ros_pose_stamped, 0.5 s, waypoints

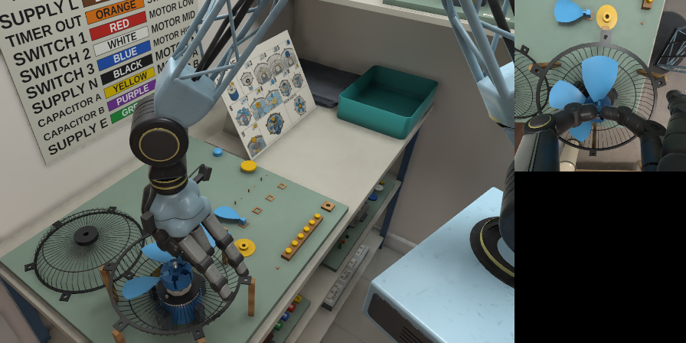R 465 387 166, -3 -1 -100, -94 -33 3, 3, tips 0 -16 158, 30 114 165, 0 11 160, -30 125 156. Base. Camera -1 584 763, 61 -49 -63, -61 -79 2
pose: {position: {x: 0.4645, y: 0.3866, z: 0.1661}, orientation: {x: 0.815, y: -0.579, z: -0.009, w: 0.011}}
gripper: {position: 0.0034}
thumb: {thumb_x: 0.0000, thumb_y: -0.0162, thumb_z: 0.1583}
index: {index_x: 0.0303, index_y: 0.1138, index_z: 0.1653}
middle: {middle_x: 0.0000, middle_y: 0.0105, middle_z: 0.1601}
ring: {ring_x: -0.0303, ring_y: 0.1252, ring_z: 0.1558}
base: {forward: 0.0000, left: 0.0000, turn_left: 0.000}

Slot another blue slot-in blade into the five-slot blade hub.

pose: {position: {x: 0.4652, y: 0.3870, z: 0.1574}, orientation: {x: 0.818, y: -0.576, z: -0.004, w: 0.007}}
gripper: {position: 0.0004}
thumb: {thumb_x: 0.0000, thumb_y: -0.0112, thumb_z: 0.1558}
index: {index_x: 0.0303, index_y: 0.1139, index_z: 0.1652}
middle: {middle_x: 0.0000, middle_y: 0.0036, middle_z: 0.1566}
ring: {ring_x: -0.0303, ring_y: 0.1252, ring_z: 0.1557}
base: {forward: 0.0002, left: 0.0001, turn_left: 0.000}
